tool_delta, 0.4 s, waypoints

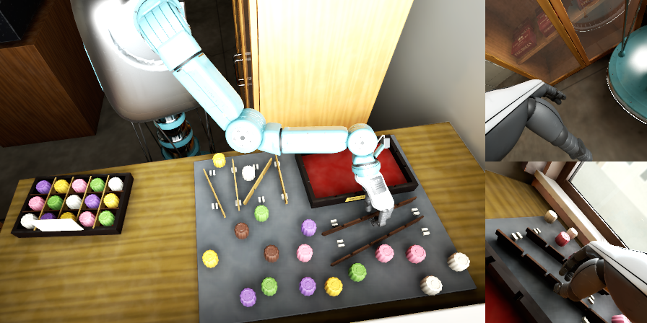R 298 777 374, 2 100 -5, 34 -5 -94, 16, tips 15 32 125, 21 63 125, 4 62 125. L -452 1138 1198, -31 94 -14, -86 -34 -38, 96, tips 15 12 123, 21 -106 124, 4 -106 125. Base. Camera 1642, -5 81 58, 100 6 0

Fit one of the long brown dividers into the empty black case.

R500500514500500500486t500508500i500493500m500492500 L500500500501500500500 B500500500
